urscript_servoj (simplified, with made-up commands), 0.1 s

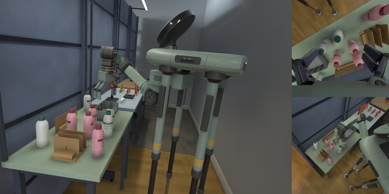R joints 15 113 -58 124 -52 101 -61, 401 263 249, 0 0 -100, 0 100 0, 120. Torso joints 608. Base. Camera -288 957 517, 51 -83 -25, -84 -54 9
servoj([0.2637, 1.9711, -1.0067, 2.1596, -0.9161, 1.7649, -1.0620])
rq_move(0)
set_torso([0.608])
set_base([0.000, 0.000, 0.0000])

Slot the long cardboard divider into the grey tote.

servoj([0.2746, 1.9720, -1.0284, 2.1418, -0.9316, 1.7603, -1.0458])
rq_move(85)
set_base([0.000, 0.000, -0.0002])
